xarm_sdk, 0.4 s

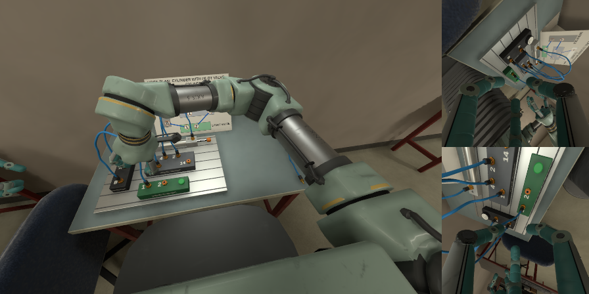R 393 177 231, 24 34 -91, -95 29 -15, 44, tips 0 -30 146, 26 15 146, -26 15 146. L 388 491 230, 33 -69 -64, 92 8 39, 43, tips 0 30 147, 26 -15 147, -26 -15 146. Base. Head -10 48. Camera 102 -10 581, 66 -12 -75, -17 -98 0
right.set_servo_cartesian([392.7, 177.0, 230.6, -170.9, 22.8, -103.6])
right.set_gripper_position(262)
right.move_thumb(0.0, -29.8, 146.4)
right.move_index(25.9, 14.9, 146.5)
right.move_middle(-25.9, 15.0, 146.5)
left.set_servo_cartesian([387.9, 490.9, 229.6, 149.0, 41.6, 73.2])
left.set_gripper_position(260)
left.move_thumb(0.0, 29.9, 146.6)
left.move_index(25.9, -14.6, 146.6)
left.move_middle(-25.7, -14.5, 146.3)
base.move(0.0, 0.0, 0.0)
head.move(-10.0, 48.0)

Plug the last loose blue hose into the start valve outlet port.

right.set_servo_cartesian([427.9, 168.3, 320.0, -158.9, 34.6, -87.3])
right.set_gripper_position(265)
right.move_thumb(0.0, -29.6, 146.1)
right.move_index(26.2, 14.8, 147.2)
right.move_middle(-26.6, 15.5, 146.7)
left.set_servo_cartesian([388.7, 489.9, 230.9, 149.0, 41.5, 73.2])
left.set_gripper_position(262)
left.move_thumb(0.0, 30.4, 145.9)
left.move_index(26.1, -14.5, 145.9)
left.move_middle(-26.0, -14.6, 146.4)
base.move(0.1, 0.0, 0.0)
